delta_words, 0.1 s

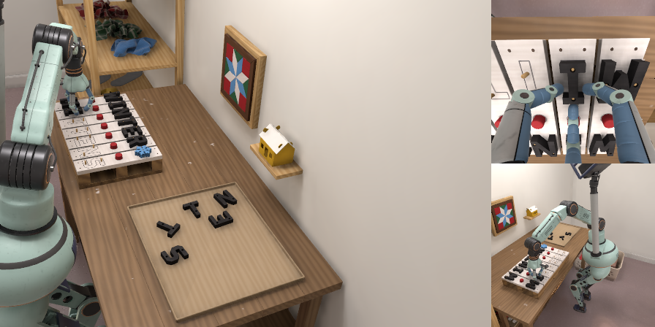R -552 984 1650, 0 100 1, 7 -1 100, 35, tips 0 -25 146, 22 12 146, -22 13 147. Base. Camera 1077, 6 58 81, 100 -9 0

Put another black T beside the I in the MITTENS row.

R up 6 open 1t500500500i500500500m500500500 B500500500
